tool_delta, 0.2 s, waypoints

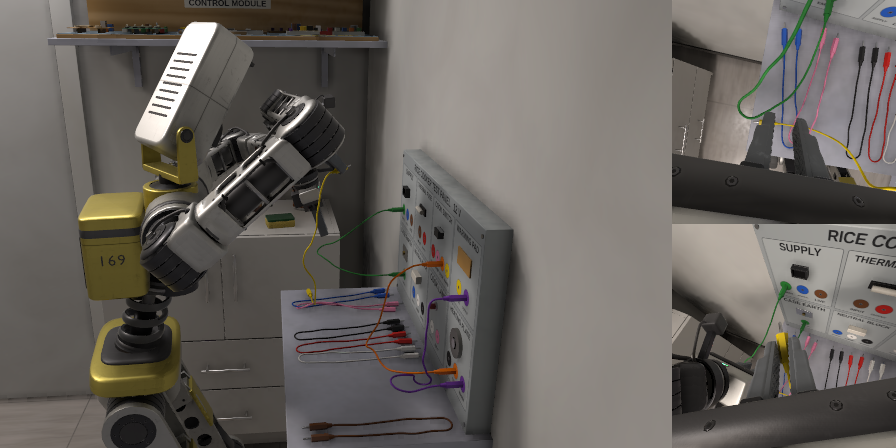R 9 312 1305, 58 67 47, 63 0 -78, 11. L -27 496 1403, 32 95 3, 9 0 -100, 20. Base. Camera 685, 0 32 95, 100 -1 0

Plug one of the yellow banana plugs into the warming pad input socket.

R586527446475507521489 L503504503500500501500 B500500500
